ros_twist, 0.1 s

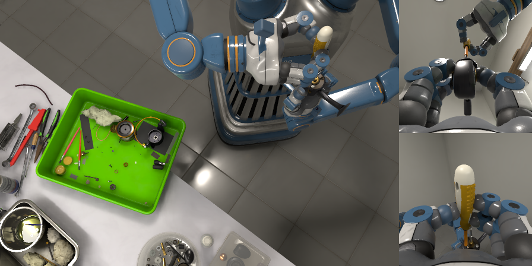R 431 -174 463, 15 98 14, 98 -13 -18, 12, tips 0 -18 107, 15 17 109, -15 16 108. L 429 -136 317, 5 -18 98, 49 -85 -18, 23, tips 0 23 115, 15 -22 117, -15 -22 117. Camera 687 -402 901, -31 4 -95, 14 99 0

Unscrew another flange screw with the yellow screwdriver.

right_twist: {linear: {x: 0.000, y: 0.000, z: 0.000}, angular: {x: 0.00, y: 0.00, z: 0.00}}
right_gripper: {position: 0.000}
right_thumb: {thumb_x: 0.000, thumb_y: 0.000, thumb_z: 0.000}
right_index: {index_x: 0.000, index_y: 0.000, index_z: 0.000}
right_middle: {middle_x: 0.000, middle_y: 0.000, middle_z: 0.000}
left_twist: {linear: {x: 0.003, y: 0.000, z: -0.005}, angular: {x: 0.00, y: 0.00, z: 0.00}}
left_gripper: {position: 0.007}
left_thumb: {thumb_x: 0.000, thumb_y: 0.000, thumb_z: 0.000}
left_index: {index_x: 0.000, index_y: 0.000, index_z: 0.000}
left_middle: {middle_x: 0.000, middle_y: 0.000, middle_z: 0.000}
